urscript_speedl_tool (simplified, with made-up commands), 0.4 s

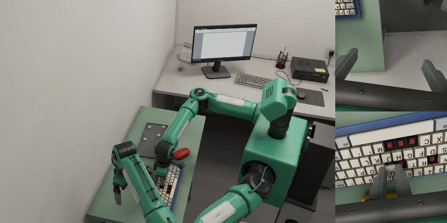R 28 1257 1131, 1 100 0, -22 0 -98, 15. L -117 1044 882, 0 100 0, -43 0 -90, 110. Base. Camera 1317, 2 59 81, 100 -4 0

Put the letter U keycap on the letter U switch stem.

right: speedl(in_tool([-0.001, -0.001, 0.025, -0.02, 0.00, 0.02]), a=5)
right: rq_move(255)
left: speedl(in_tool([0.000, 0.000, 0.000, 0.00, 0.00, 0.00]), a=5)
left: rq_move(0)
set_base([0.000, 0.000, 0.000])
